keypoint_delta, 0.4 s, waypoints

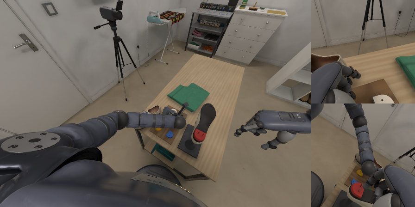R 317 346 113, -10 98 -15, -86 -1 50, 44, tips 15 6 125, 15 87 126, 6 44 74, -10 40 66, -22 39 60. L 118 654 423, 35 81 47, 80 0 -60, 72, tips 15 12 123, 15 -105 124, 6 -44 75, -10 -40 66, -22 -39 60. Camera 728, 0 79 61, 100 0 0

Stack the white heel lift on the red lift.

R500500500496500502504500497t500500500i500500500m500500500r500500500l500500500 L507506510485500511517500487t500489502i500518502m500500501r499500500l500500500
